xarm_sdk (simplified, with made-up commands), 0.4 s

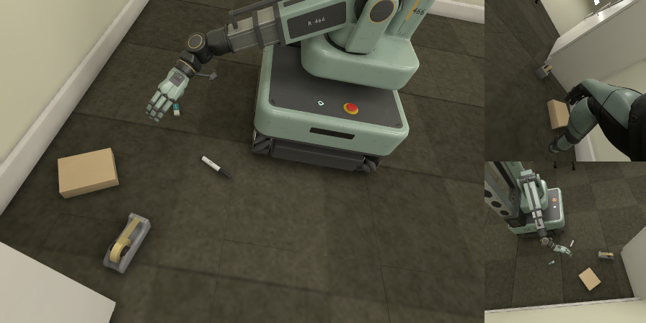R 264 -546 164, 21 -45 -86, 95 -12 30, 86, tips 15 -4 124, 21 97 125, 4 97 125, -12 98 121. Camera 874 -290 822, -58 3 -82, -12 99 12
arm.set_servo_cartesian([264.3, -545.8, 164.4, 161.0, 23.9, 74.7])
arm.set_gripper_position(762)
arm.move_thumb(15.0, -3.8, 124.3)
arm.move_index(21.0, 97.3, 125.4)
arm.move_middle(3.8, 97.2, 125.3)
arm.move_ring(-12.1, 97.9, 121.2)

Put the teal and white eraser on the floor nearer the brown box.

arm.set_servo_cartesian([170.6, -546.3, 133.4, 174.2, 24.9, 98.1])
arm.set_gripper_position(760)
arm.move_thumb(15.4, -4.4, 124.3)
arm.move_index(20.9, 97.6, 125.4)
arm.move_middle(3.8, 97.7, 125.3)
arm.move_ring(-12.1, 98.0, 121.2)
